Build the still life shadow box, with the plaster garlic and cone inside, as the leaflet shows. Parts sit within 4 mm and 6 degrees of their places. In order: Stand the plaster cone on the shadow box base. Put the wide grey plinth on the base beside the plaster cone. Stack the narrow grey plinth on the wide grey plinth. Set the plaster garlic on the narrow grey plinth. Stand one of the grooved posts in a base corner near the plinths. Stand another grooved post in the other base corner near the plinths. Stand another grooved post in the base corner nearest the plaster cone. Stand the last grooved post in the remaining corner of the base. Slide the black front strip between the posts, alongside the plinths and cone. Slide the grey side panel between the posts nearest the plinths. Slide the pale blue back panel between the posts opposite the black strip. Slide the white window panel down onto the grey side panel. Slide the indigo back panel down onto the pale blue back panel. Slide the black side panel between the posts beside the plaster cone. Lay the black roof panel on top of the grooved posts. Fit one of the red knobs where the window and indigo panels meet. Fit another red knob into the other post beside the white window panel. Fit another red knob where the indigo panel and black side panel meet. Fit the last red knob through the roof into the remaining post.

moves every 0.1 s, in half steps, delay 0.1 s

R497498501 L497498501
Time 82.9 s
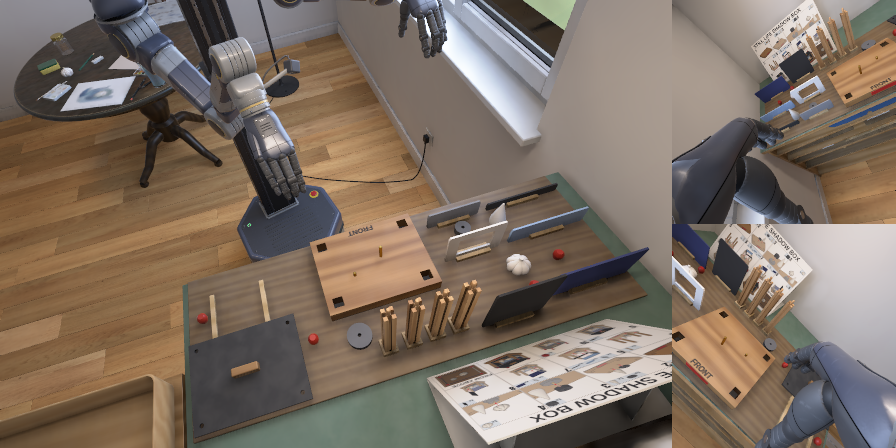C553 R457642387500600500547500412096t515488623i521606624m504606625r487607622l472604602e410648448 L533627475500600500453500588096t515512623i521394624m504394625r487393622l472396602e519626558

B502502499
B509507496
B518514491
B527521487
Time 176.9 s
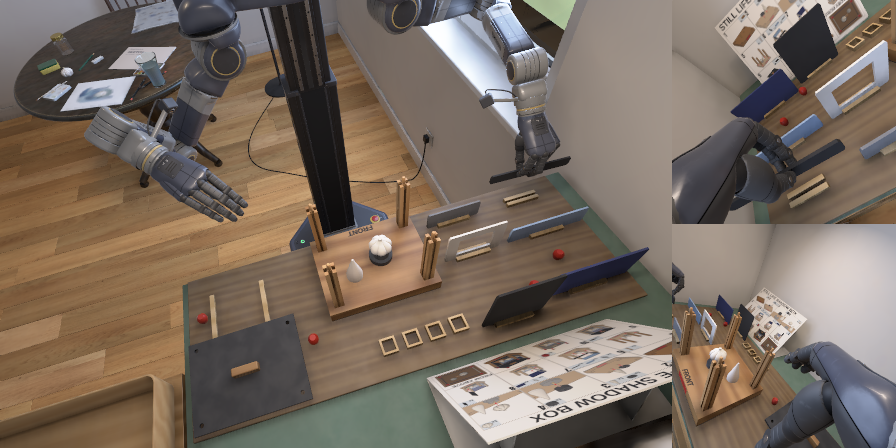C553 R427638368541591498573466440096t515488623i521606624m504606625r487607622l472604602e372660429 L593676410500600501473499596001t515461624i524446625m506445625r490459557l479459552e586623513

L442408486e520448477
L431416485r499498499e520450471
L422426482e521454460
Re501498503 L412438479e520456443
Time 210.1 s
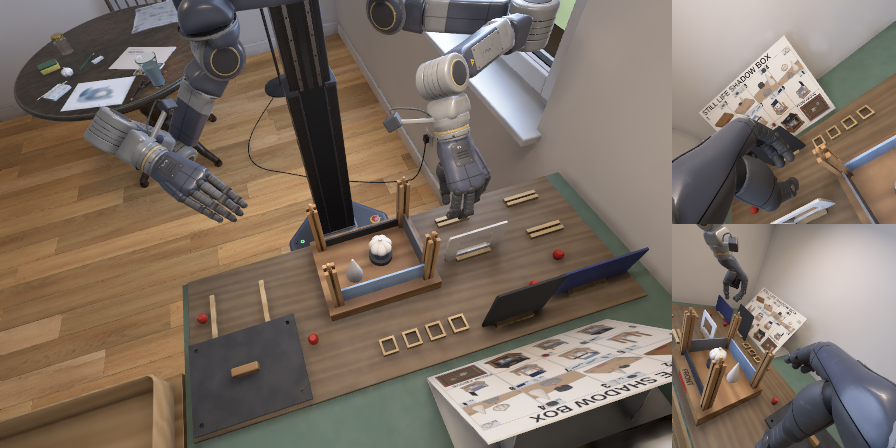C553 R427638368541591498573466440096t515488623i521606624m504606625r487607622l472604602e372660430 L541649363501600499471501596019t515470624i524436625m507436625r490460566l479460559e586606444

L580546540e526534576
L566566531502500501500e518540562
L549582524502502501500e511544552
L533590517e502552534
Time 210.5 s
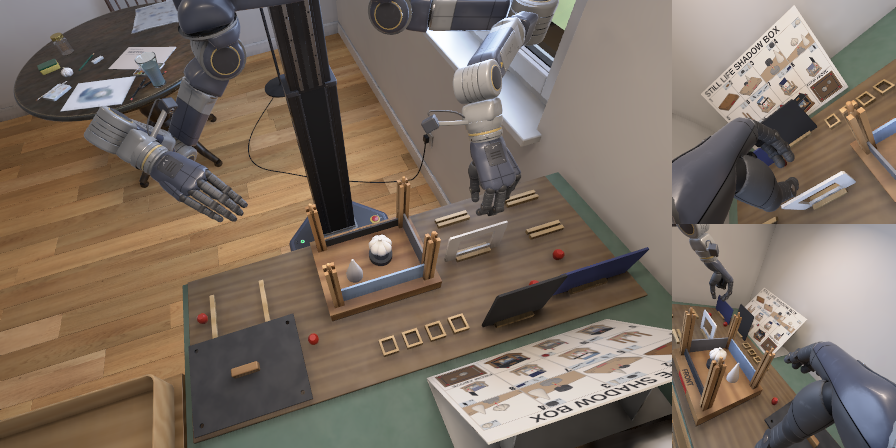C553 R427639368541591498573466440096t515488623i521606624m504606625r487607622l472604602e372660430 L557661371500600500472500596019t515470624i524436625m507436625r490460566l479461560e593612461

L520586510e497550524
L508574507e494538511
L503552503500502500500
L499526502
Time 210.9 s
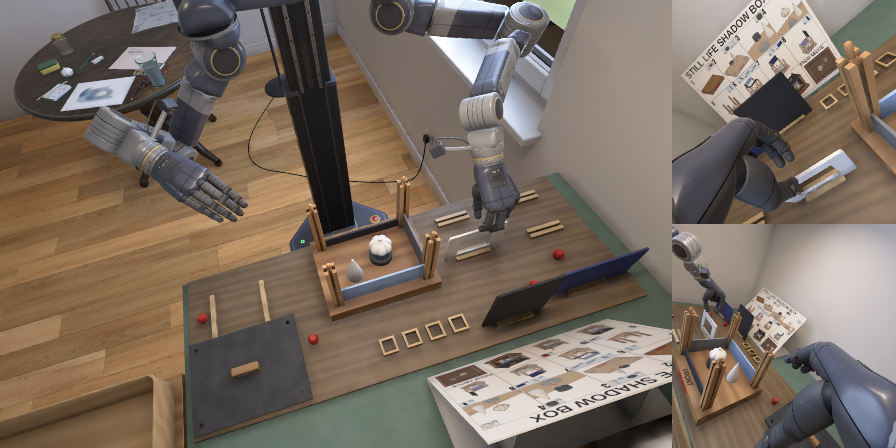C553 R427638368541591498573466440096t515488623i521606624m504606625r487607622l472604602e372660429 L561678372500600500473500596019t515470624i524436625m507436625r490460566l479461560e593622467

L499508502
hold
hold
L501516503500498500500
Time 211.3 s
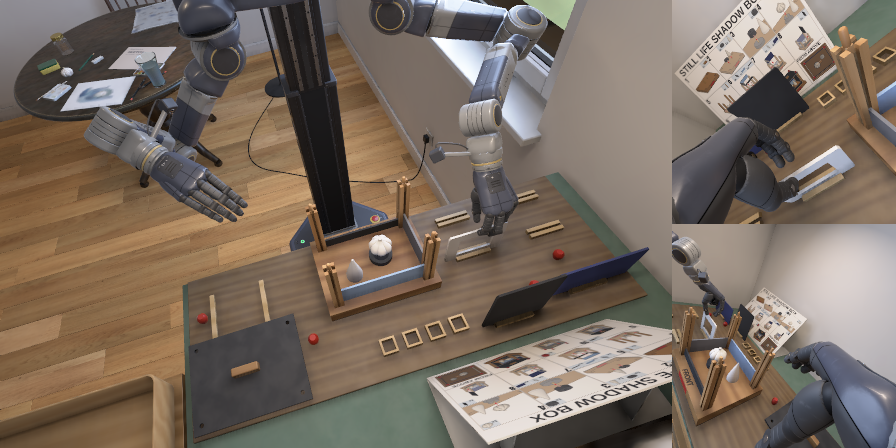C553 R427638368541591498573466440096t515488623i521606624m504606625r487607622l472604602e372660430 L561681372500600500474500596019t515470624i524436625m507436625r490460566l479461560e592624467

L501534503
L499536502
L499530502
L501516503
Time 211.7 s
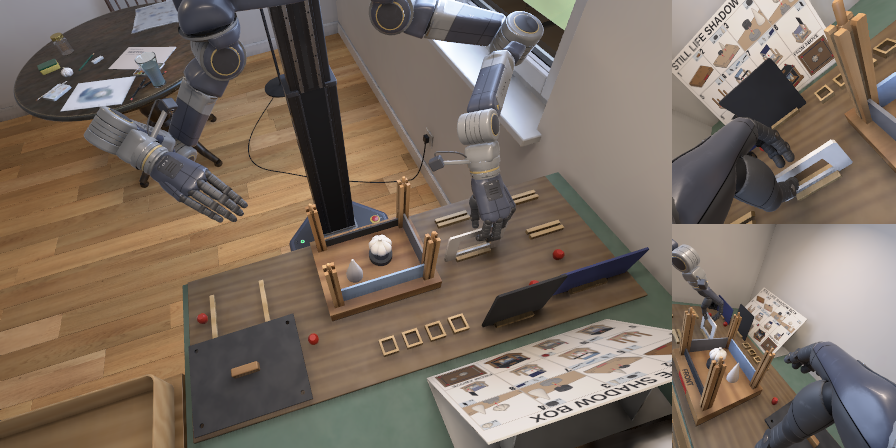C553 R427638368541591498573466440096t515488623i521606624m504606625r487607622l472604602e372660429 L561687372500600500473500596019t515470624i524436625m507436625r490460566l479461560e591628468

L499504504
hold
hold
Lt500497501i500504500m500505500
Li500505500
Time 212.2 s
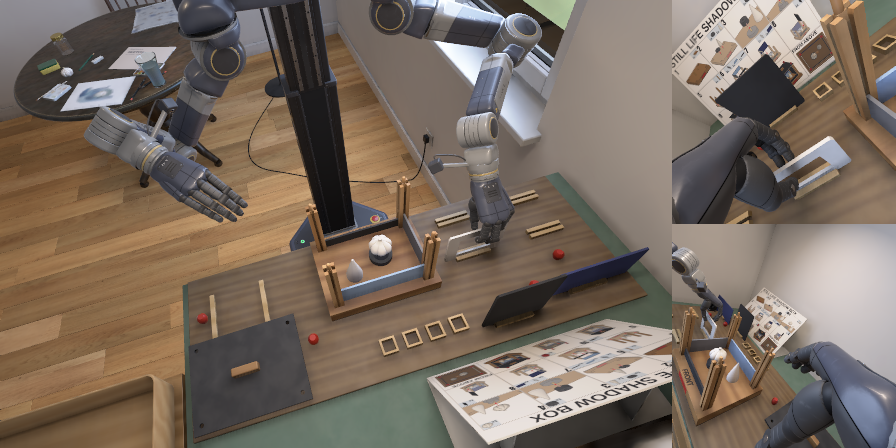C553 R427638368541591498573466440096t515488623i521606624m504606625r487607622l472604602e372660429 L561689372500600500473500596019t515470624i524436625m507436625r490460566l479461560e591629468

Lt500496500i500505500m500505500
Lt500494500i500505500m500506500
Lt500494500i500505500m500505500
Lt500495500i500505500m500506500
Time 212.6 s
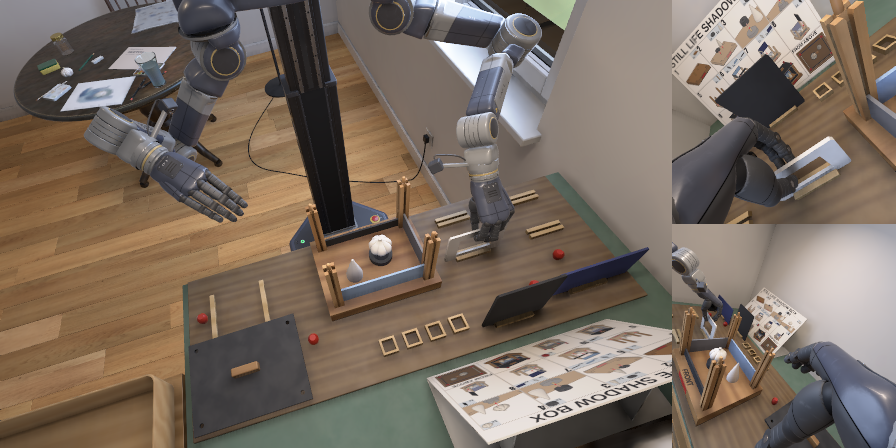C553 R427638368541591498573466440096t515488623i521606624m504606625r487607622l472604602e372660429 L561688372500600500473500596009t515466625i524442625m507442626r490460566l479461560e591629468

Lt500495500i500506500m500506500
Lt500496498i499502499m499502498l500500499
Lt501490496i498503498m499503497r500500498l500499498
Lt501485494i498504497m499504496r500500497l501500497
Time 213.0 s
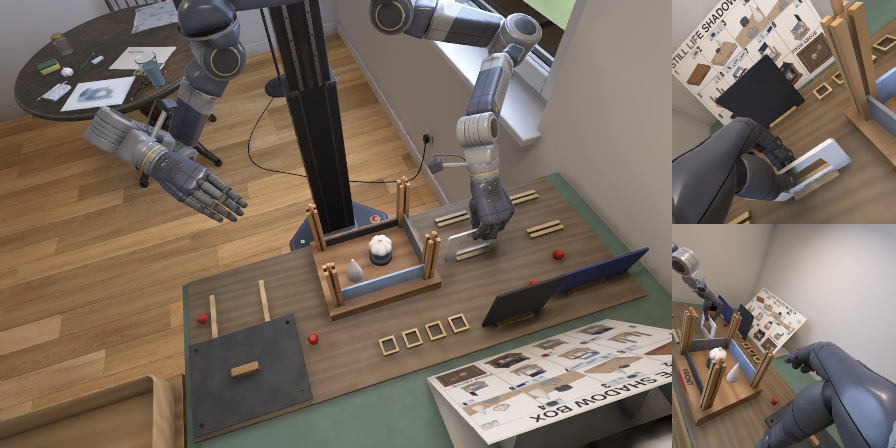C553 R427638368541591498573466440096t515488623i521606624m504606625r487607622l472604602e372660430 L561688372500600500473500596002t515463625i525447626m507447626r490460566l479461560e591629468

Lm500506497l501499497
L499496502t501488496i499506498r500500497
L499488502r500500497l501500497
L499468502498502499500l500500498e507478498
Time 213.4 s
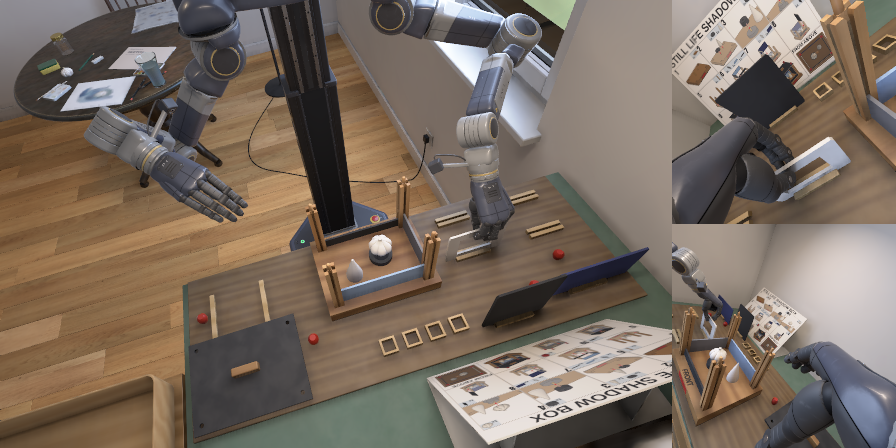C553 R427638368541591498573466440096t515488623i521606624m504606625r487607622l472604602e372660429 L561688372500600500473500596001t515461624i524446625m507446625r490460563l479460557e591629468

L499450502498508499500r500500497l500500498
L499442502500520500500r500500497l500500498
L499440502500530500500
L497438501500534500500r500499498l500499498
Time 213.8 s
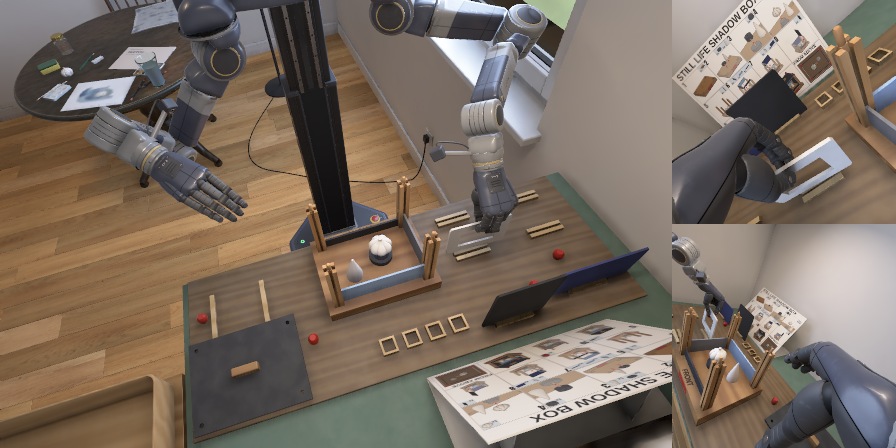C553 R427638368541591498573466440096t515488623i521606624m504606625r487607622l472604602e372660429 L561679372500600499480501598001t515461624i524446625m507446625r491460559l479460554e593623469

L497436503500534500500
L495436503500536500500e506460506
L493438502500536500500r499499499l500499499
L489438501499536502500
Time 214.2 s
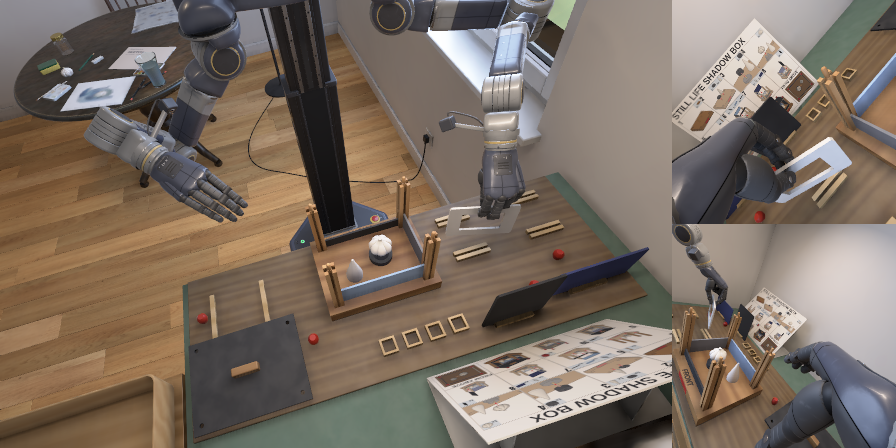C553 R427638368541591498573466440096t515488623i521606624m504606625r487607622l472604602e372660429 L560666372501600499507501600001t515461624i524446625m507446625r491459557l479459552e595614471

L489438503501536503500
L484438503502536501500r500499499
L482438503500536500500
L479440502500536500500e497480476
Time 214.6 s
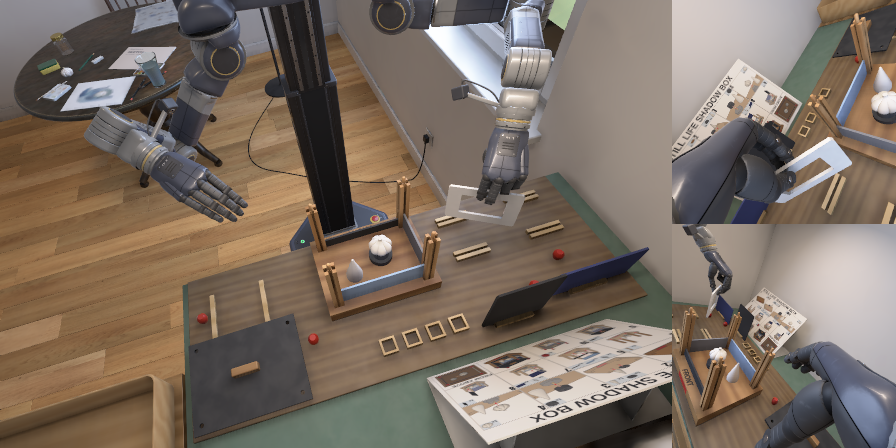C553 R427638368541591498573466440096t515488623i521606624m504606625r487607622l472604602e372660430 L558652372500600500533500594000t515461624i524446625m507446625r490458557l478459551e595610469

L476442503500536500500
L470446503500536500500
L465448504500536500500
L457454503500536500500
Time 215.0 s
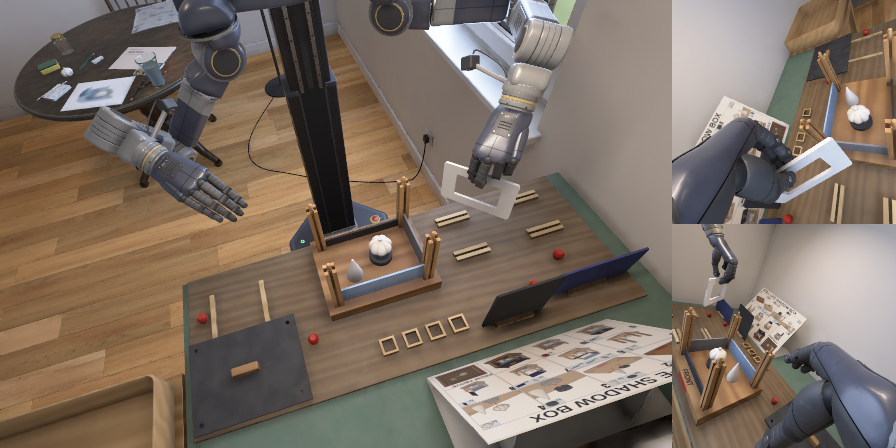C553 R427638368541591498573466440096t515488623i521606624m504606625r487607622l472604602e372660429 L552639373500600499558500582000t515461624i524446625m507446625r490458556l478459551e594607464

L453460502500534500500e487482456
Re503496503 L446468504500534500500e486482458
L442474505500536500500
L440480504500536500500
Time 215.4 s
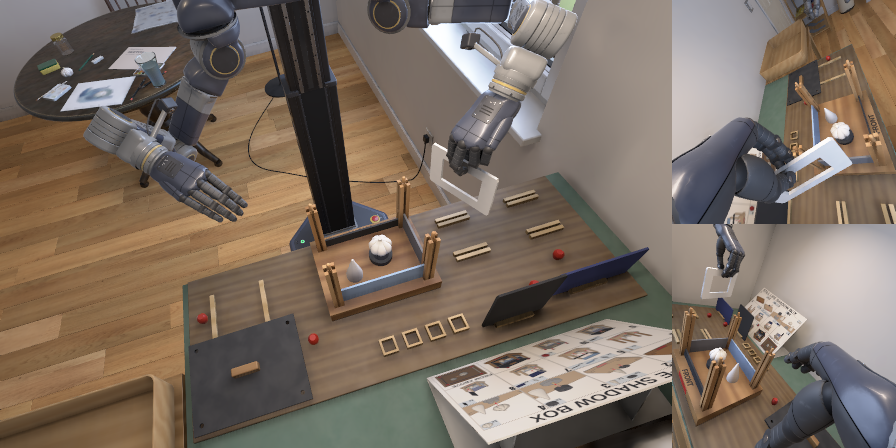C553 R427638368541591498573466440096t515488623i521606624m504606625r487607622l472604602e373659430 L542631373500600499577500563000t515461624i524446625m507446625r490458556l478459551e591603455

L441484502500536500500
L442496503500534500500
L448508505502530501500e479500462
L467520504502524501500
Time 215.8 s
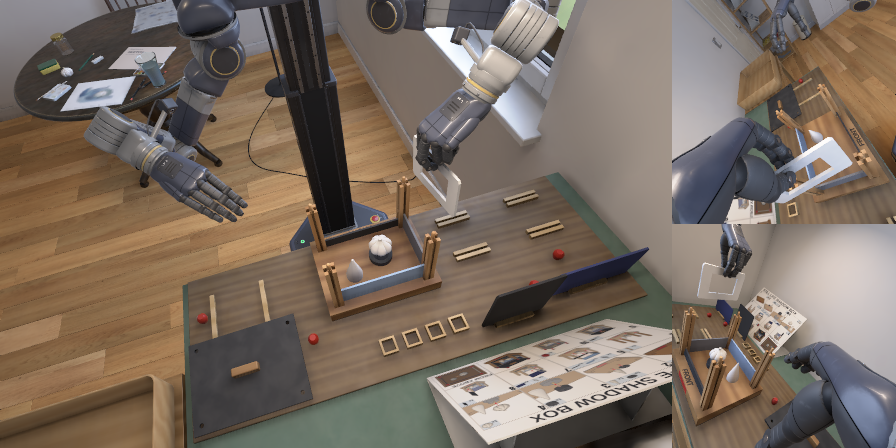C553 R427638368541591498573466440096t515488623i521606624m504606625r487607622l472604602e372660430 L529628373500600499592500540000t515461624i524446625m507446625r490458556l478459551e587603445

L484524503500516500500
L495518503499508502500
hold
hold
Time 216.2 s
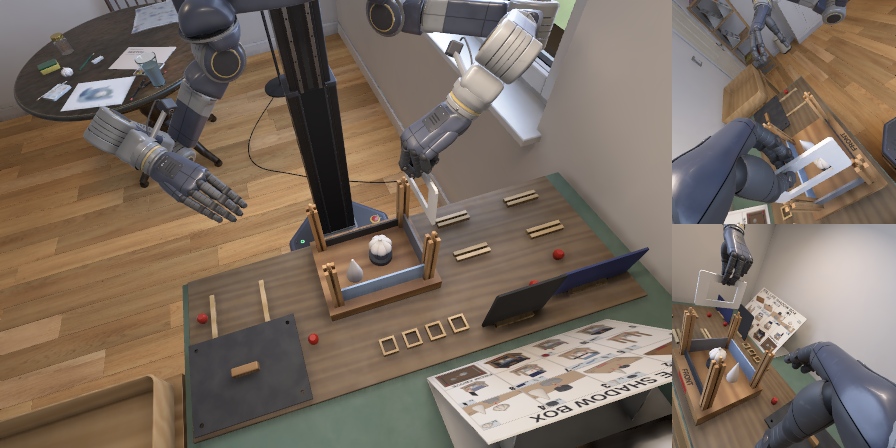C553 R427638368541591498573466440096t515488623i521606624m504606625r487607622l472604602e372660429 L524632373500600500596500527000t515461624i524446625m507446625r490458556l478459551e585605441

hold
L501508503499500502500
L503518503498500506500
L503526503
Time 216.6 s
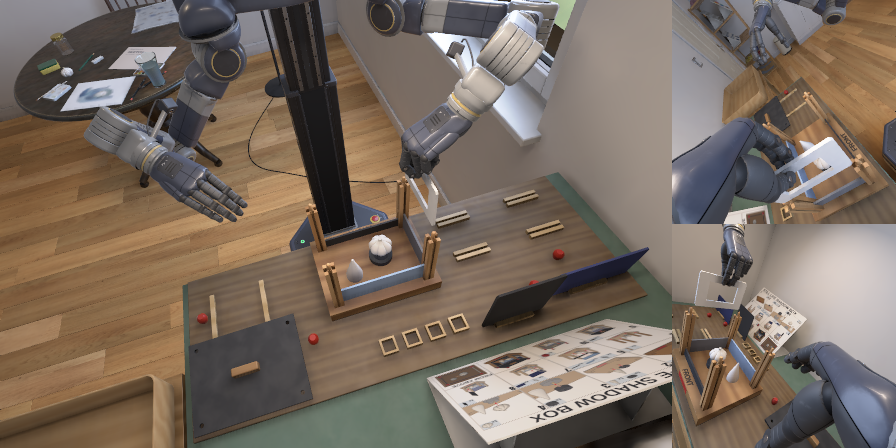C553 R427638368541591498573466440096t515488623i521606624m504606625r487607622l472604602e372660429 L524633373499600500596501527000t515461624i524446625m507446625r490458556l478459551e585606442

L503524503
L501514503
L499504502
hold
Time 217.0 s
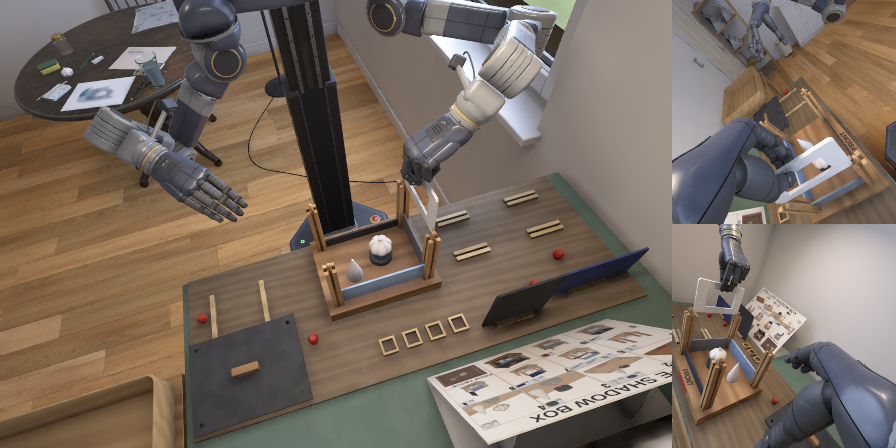C553 R427638368541591498573466440096t515488623i521606624m504606625r487607622l472604602e372660429 L525638373497600500596503527000t515461624i524446625m507446625r490458556l478459551e585610443

hold
L499498504502498501500
L497500503501498503500
L497502501
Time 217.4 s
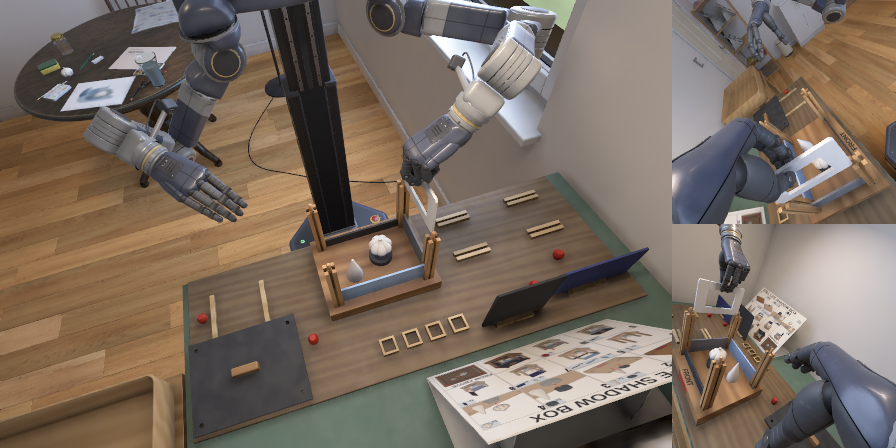C553 R427638368541591498573466440096t515488623i521606624m504606625r487607622l472604602e372660429 L525638373497600500596503528000t515461624i524446625m507446625r490458556l478459551e585610443

L499504502
L501508503
L501512504
L501514504
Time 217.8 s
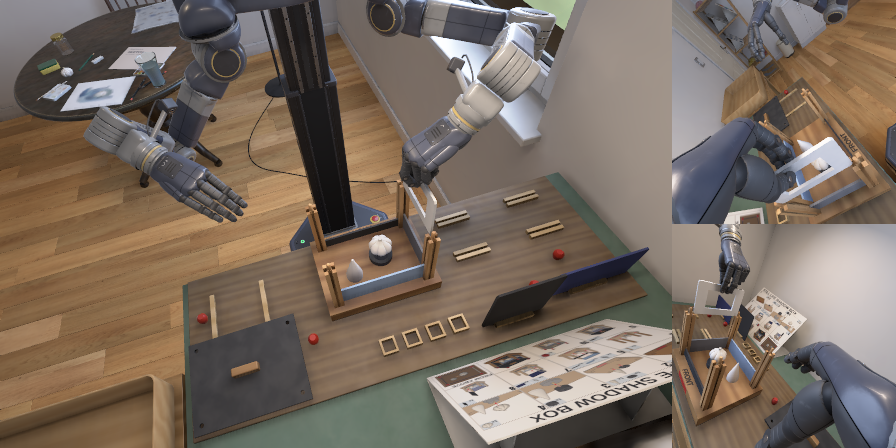C553 R427638368541591498573466440096t515488623i521606624m504606625r487607622l472604602e372660429 L524639373496600500596504528000t515461624i524446625m507446625r490458556l478459551e585612443

L499514502e499504502
L499510502e500496500
Le500498500
hold
